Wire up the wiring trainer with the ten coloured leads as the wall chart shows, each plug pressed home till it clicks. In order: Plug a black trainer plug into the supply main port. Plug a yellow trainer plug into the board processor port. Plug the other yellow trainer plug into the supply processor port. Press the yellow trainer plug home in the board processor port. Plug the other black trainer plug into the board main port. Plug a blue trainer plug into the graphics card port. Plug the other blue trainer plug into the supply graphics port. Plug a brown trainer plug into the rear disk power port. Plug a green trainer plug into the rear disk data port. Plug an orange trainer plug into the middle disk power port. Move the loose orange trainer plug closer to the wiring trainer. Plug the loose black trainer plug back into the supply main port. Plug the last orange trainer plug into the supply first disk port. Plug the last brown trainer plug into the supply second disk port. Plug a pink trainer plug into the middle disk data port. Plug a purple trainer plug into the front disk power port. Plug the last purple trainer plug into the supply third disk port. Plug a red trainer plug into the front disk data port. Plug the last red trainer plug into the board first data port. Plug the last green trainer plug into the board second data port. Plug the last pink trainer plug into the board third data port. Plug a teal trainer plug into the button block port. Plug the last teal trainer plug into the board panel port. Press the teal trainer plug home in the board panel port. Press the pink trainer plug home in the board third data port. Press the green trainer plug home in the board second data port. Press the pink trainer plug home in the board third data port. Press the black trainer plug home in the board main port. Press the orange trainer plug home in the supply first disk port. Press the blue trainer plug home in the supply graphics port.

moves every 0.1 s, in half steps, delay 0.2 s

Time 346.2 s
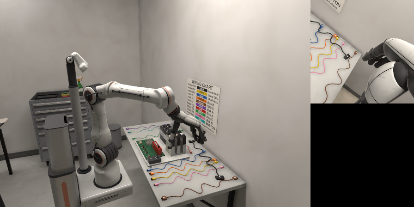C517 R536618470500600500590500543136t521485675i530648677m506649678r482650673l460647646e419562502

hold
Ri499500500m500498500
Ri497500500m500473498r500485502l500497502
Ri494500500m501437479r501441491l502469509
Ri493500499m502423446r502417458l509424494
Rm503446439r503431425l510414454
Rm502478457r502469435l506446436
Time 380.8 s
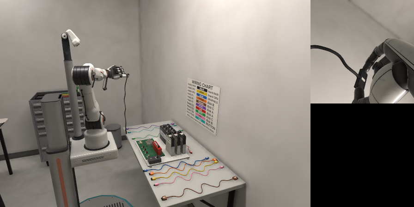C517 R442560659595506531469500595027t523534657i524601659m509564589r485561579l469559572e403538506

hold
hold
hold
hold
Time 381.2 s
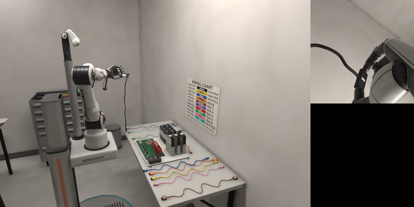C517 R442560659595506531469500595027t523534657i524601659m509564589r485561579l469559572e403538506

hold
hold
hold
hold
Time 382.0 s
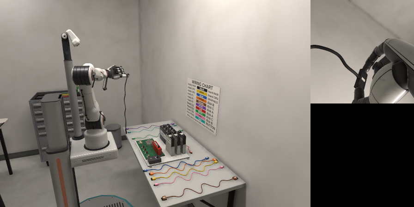C517 R442560659595506531469500595027t523534657i524601659m509564589r485561579l469559572e403538506

hold
hold
hold
hold
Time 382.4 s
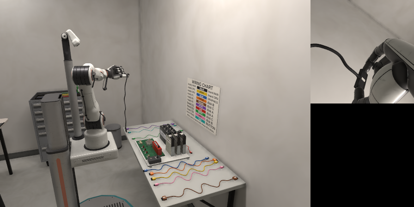C517 R442560659595506531469500595027t523534657i523601658m509564589r485561579l469559572e403538506

hold
hold
hold
hold
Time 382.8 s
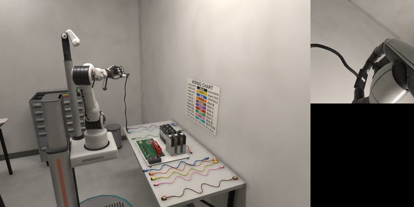C517 R442560659595506531469500595027t523534657i523601658m509564589r485561579l469559572e403538506

hold
hold
hold
hold
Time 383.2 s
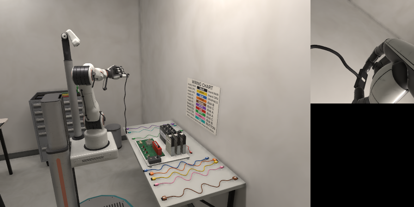C517 R442560659595506531469500595027t523534657i523601658m509564589r485561579l469559572e403538506

hold
hold
hold
hold
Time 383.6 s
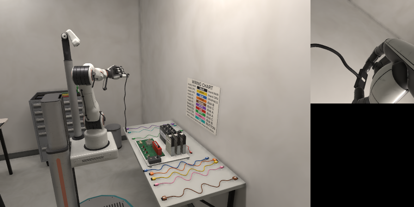C517 R442560659595506531469500595027t523534657i523601658m509564589r485561579l469559572e403538506

hold
hold
hold
hold
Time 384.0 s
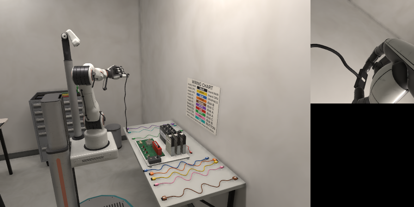C517 R442560659595506531469500595027t523534657i523601658m509564589r485561579l469559572e403538506

hold
hold
hold
hold
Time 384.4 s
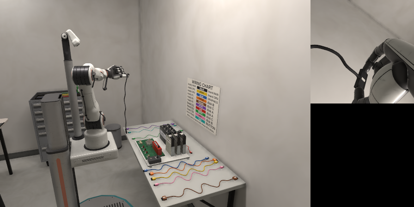C517 R442560659595506531469500595027t523534657i523601658m509564589r485561579l469559572e403538506

hold
hold
hold
hold
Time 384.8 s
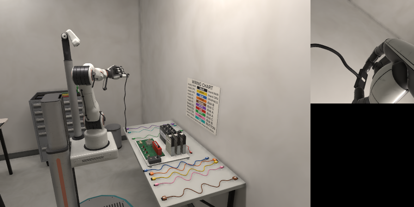C517 R442560659595506531469500595027t523534657i523601658m509564589r485561579l469559572e403538506

hold
hold
hold
hold
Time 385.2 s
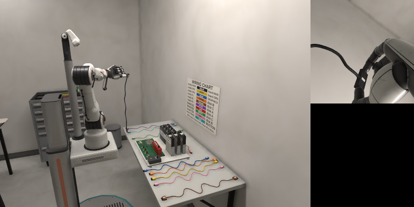C517 R442560659595506531469500595027t523534657i523601658m509564589r485561579l469559572e403538506

hold
hold
hold
hold
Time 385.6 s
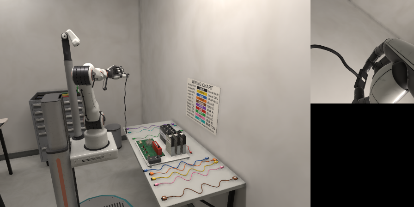C517 R442560659595506531469500595027t523534657i523601658m509564589r485561579l469559572e403538506

hold
hold
hold
hold
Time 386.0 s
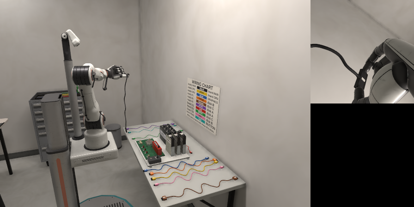C517 R442560659595506531469500595027t523534657i523601658m509564589r485561579l469559572e403538506

hold
hold
hold
hold
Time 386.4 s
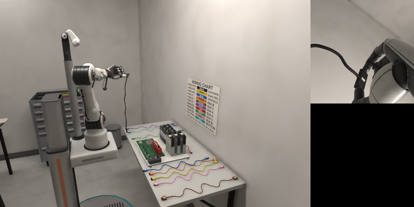C517 R442560659595506531469500595027t523534657i523601658m509564589r485561579l469559572e403538506

hold
hold
R508498499
R514498501
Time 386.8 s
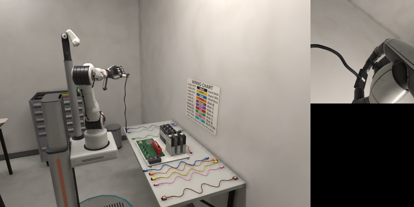C517 R442560659595506531469500595027t523534657i523601658m509564589r485561579l469559572e403538506

R523498503500498503500
R533500503
R552502505500498503500
R565510511
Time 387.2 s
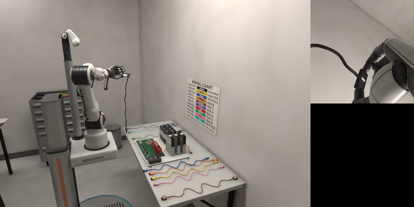C517 R444560660595506531469500595027t523534657i523601658m509564589r485561579l469559572e402538507

R574522516500496503500
R572534519500496503500
R566538517500496503500
R559538519500494503500
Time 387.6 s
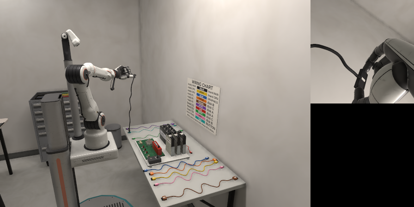C517 R458563663594508532468499595027t523534657i523601658m509564589r485561579l469559572e394536510

R558534520499494504500
R562532521498496506500t501521494i504479491
R565528524498498506500
R570528525499498507500
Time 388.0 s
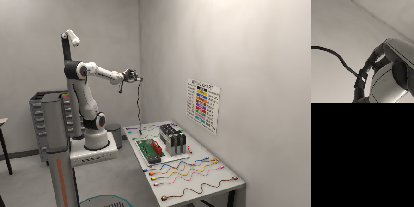C517 R471571668593511535465499594027t523534657i523601658m509564589r485561579l469559572e390533521

R576530527499498507500
R580536528498500509500
R582546529497500510500
R584554529497500510500
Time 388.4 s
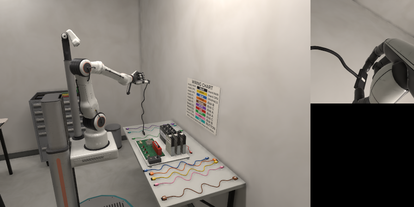C517 R484577673592515536464499593027t522534657i524601658m509564589r485561579l469559572e393530535

R583560528497498510500
R578566527498498512500
R574570526497500513500
R571574526497500513500
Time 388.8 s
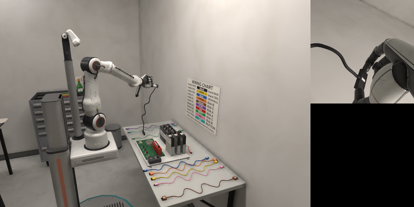C517 R504590681590524535464499593027t522534657i524600658m509564589r485561579l469559572e403529551

R567576525497500513500
R567580522496498515500
R562580521496498515500
R559582519495500516500
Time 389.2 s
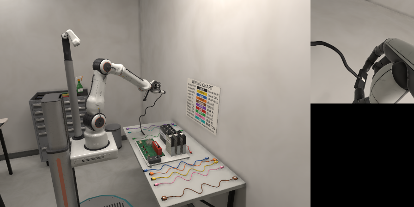C517 R520606687588534534465499593027t522534658i524600658m509564589r485561579l469559572e417533565

R553586519494500518500t503521493
R551588520495498519500
R546588516495498519500
R541588512494500521500
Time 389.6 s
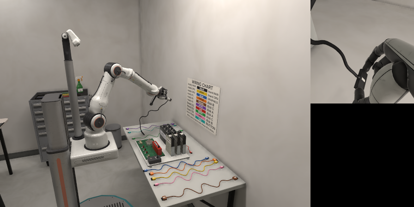C517 R533625692583547532465499594028t522533658i524600658m509564589r485561579l469559572e431541577

R533588513495500522500
R530588511494498523500
R524586509494498523500
R519586508494500523500
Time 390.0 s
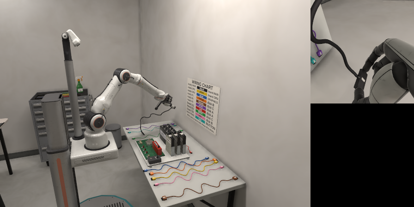C517 R543646695574560529465499594028t522533658i524600658m509564589r485561579l469559572e444552586

R517592508493500525500
R516594505493500525500
R512592504493498525500
R508588503493498525500
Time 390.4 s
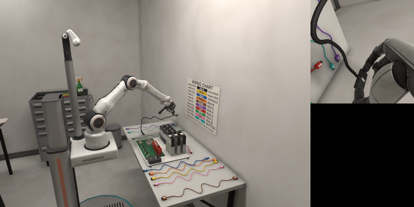C517 R547666697562574524465498594028t522533658i524600658m509564589r485561579l469559572e454566592

R504572501494500521500
R503554500495500516500
R501536498497500510500
R500524497499500507500
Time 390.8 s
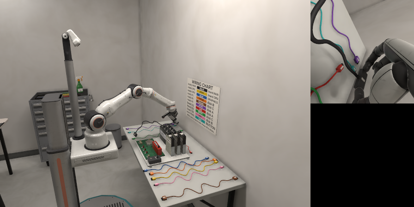C517 R549686698547586519465498594028t522533658i524600658m509564589r485561579l469559572e463583597

R498514499501500506500
R500508500t503522493i502480492
hold
R500498497500500500500
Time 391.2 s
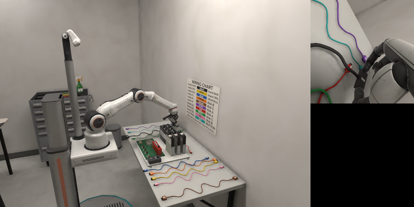C517 R549693698542589518465498594028t523533658i524600658m509564589r485561579l469559572e465590598

hold
hold
hold
hold
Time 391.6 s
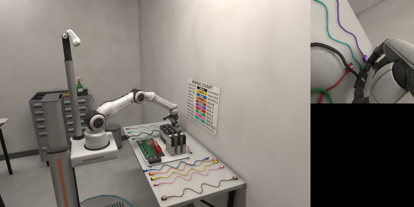C517 R549693698541590517465498594028t523533658i523600658m509564589r485561579l469559572e466591598

R496496499
hold
R497496498
hold
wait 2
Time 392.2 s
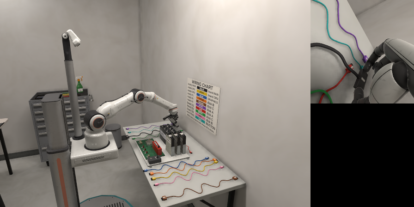C517 R549693698541589517465498594028t523533658i523600658m509564589r485561579l469559572e466590598

R502504497496502492500
R507512495494504485500
R508516496497504488500
R511516493499502492500
R508516493
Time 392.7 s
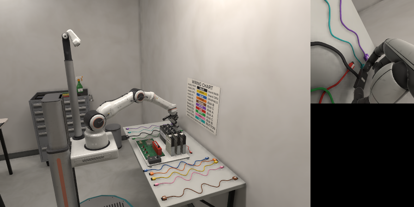C517 R550695697546588515467502594028t523533658i523600658m509564589r485561579l469559572e465590599

R504516495500500500500
R502510497
R502504497500500503500
hold
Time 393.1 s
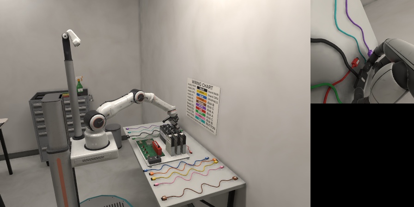C517 R552699697549586514468503595028t523533658i523600658m509564589r485561579l469559572e465592599

R500500497
hold
hold
hold
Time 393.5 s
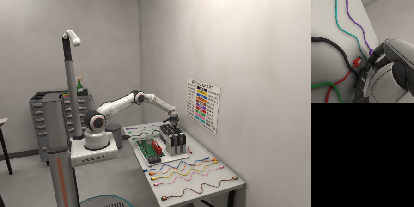C517 R552700697548587514467503595028t523533658i523600658m509564589r485561579l469559572e466593599

R498496499t501512496i502488496
R498494499t500501500i500499500
R498492499t500499502i500500502
R498490496t498499504i499501504
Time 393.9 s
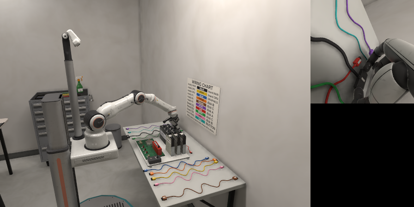C517 R552700697548587514467503595028t523533658i523601658m509564589r485561579l469559572e466593599

R497488498t499499505i499501505
R497484498t500500503i499501504
R495476496t498499501i500502502m500499505r500499502l500499502
R494468495t497498501i500502501m500499508r500497509l501497508
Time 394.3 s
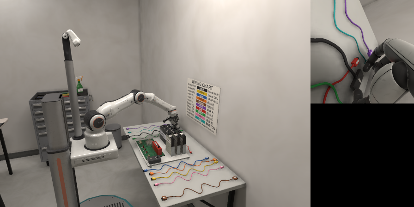C517 R552698697548587514467503595031t522531662i522602662m509564589r485561579l469559572e465592599

R491462495t499497500m500499508r500499507l500499506
R491464495m500500508r500499504l501499503
R492476497m500499507r500500503l501498504
R497490498m500499506
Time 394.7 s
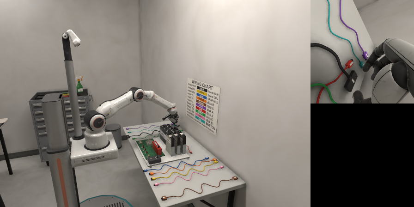C517 R551692696548587514467503595034t521528663i522605664m509563597r485559587l469557579e464587598

Rm500499504r500500503l501499505
Ri500501500r500500503
R498494496500502500500t500499502i500502502r500500503
R493486492502508504500
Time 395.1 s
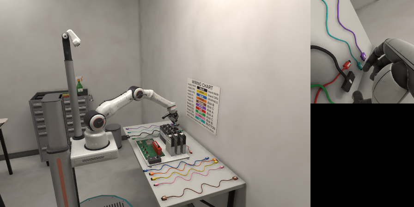C517 R550690696548587514468503595034t521528663i522605665m509562605r486558590l469555583e463585598

R489478488503514505500r500499502
R487472484507524508500
R482470481508534512500
R482472478510542513500
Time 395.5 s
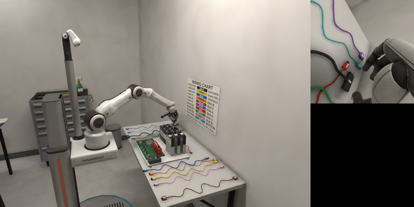C517 R549688695546588512473501596036t521527665i522607666m509562605r486558593l470555584e462582597

R481474475512546514500
R483476474512546514500
R487478474511546512500
R487480474511548512500
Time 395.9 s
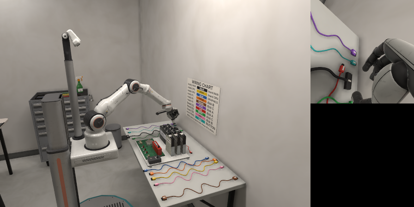C517 R545683690540591507503492600036t522527665i522607666m509562605r486557593l470555584e457571594

R489484476511548509500
R491484475512546507500
R491488475512544507500
R493492474511544506500
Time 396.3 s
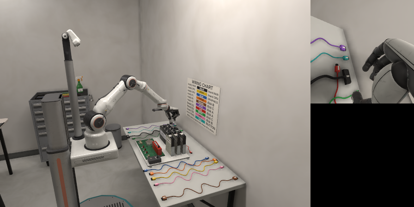C517 R543678685532595502543483589036t522527665i522607666m509562605r486557593l470555584e451564593

R493494477511542506500
R496494479511540506500
R499494482509538505500
R500496484508532503500
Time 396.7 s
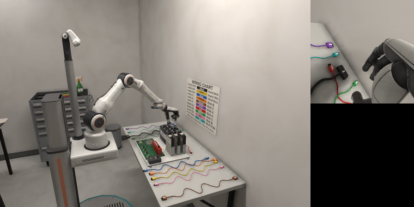C517 R542676680527596502570479569036t522527665i522607666m509562605r486557594l470555584e447560593

R499498489504524501500
R500498490503516500500
R499498494503512500500
hold
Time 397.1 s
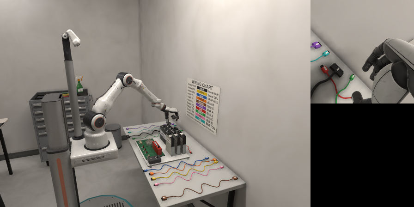C517 R542676678525597502583477551036t522527665i522607666m509562605r486557594l470555584e445559594

hold
hold
R500498497500500500500 B500503500
B500514500
